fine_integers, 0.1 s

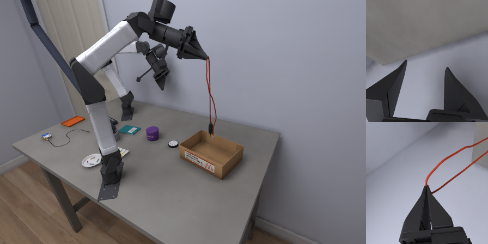R 441 -274 432, 89 -26 -37, -23 43 -87, 2. L 298 240 175, 46 -16 -88, -2 98 -19, 75. Camera 289 -919 558, 9 87 -48, 99 -14 -5
44064,-27435,43184,-9312,18564,-9587,205,29794,24038,17465,-873,26583,-2424,7500

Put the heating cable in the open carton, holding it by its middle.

44319,-24869,43295,-9963,18178,-9810,0,29793,24043,17464,-875,26584,-2423,7500
